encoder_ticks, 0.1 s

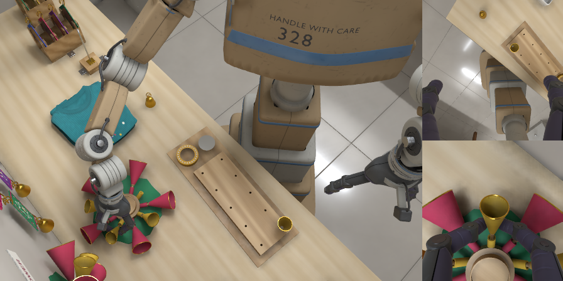R joints 16 35 -7 66 -47 -44 144, 441 -465 57, 36 -4 -93, -10 -99 0, 12, tips 0 -14 146, 0 15 146. L joints 124 2 -110 83 -76 36 -101, 400 91 426, 0 0 -100, 0 -100 0, 126, tips 0 75 146, 0 -74 147. Torso joints 633. Base. Camera 658 -201 1130, -43 -2 -90, -9 100 2
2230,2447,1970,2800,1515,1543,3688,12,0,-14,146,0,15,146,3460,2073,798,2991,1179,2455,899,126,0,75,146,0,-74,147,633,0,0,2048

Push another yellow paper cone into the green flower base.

2221,2447,1970,2804,1522,1546,3686,0,0,-10,144,0,9,144,3459,2073,798,2991,1179,2455,899,126,0,75,146,0,-74,147,633,0,0,2048
